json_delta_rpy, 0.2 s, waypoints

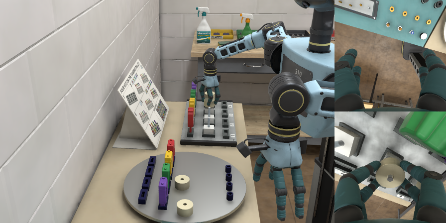R 207 -640 81, 0 0 -100, 25 -97 0, 32, tips 19 -24 130, 19 24 131, -19 25 131, -19 -25 130. L 358 442 338, 0 0 -100, 0 -100 0, 112, tips 19 66 131, 19 -66 131, -19 -66 131, -19 66 131. Base. Camera 688 1088 843, -14 -90 -42, -99 16 -2

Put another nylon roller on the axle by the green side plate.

{"right": {"position": {"x": -0.1, "y": 0.3, "z": -6.5}, "grip": 0.16, "thumb": {"thumb_x": -0.3, "thumb_y": 11.8, "thumb_z": -3.3}, "index": {"index_x": 1.0, "index_y": -18.9, "index_z": -6.8}, "middle": {"middle_x": 1.0, "middle_y": -19.0, "middle_z": -5.4}, "ring": {"ring_x": 1.0, "ring_y": 18.9, "ring_z": -6.8}}, "left": {"position": {"x": -0.3, "y": 0.0, "z": 0.1}, "rotation": {"roll": 0.0, "pitch": 0.1, "yaw": 0.0}}}
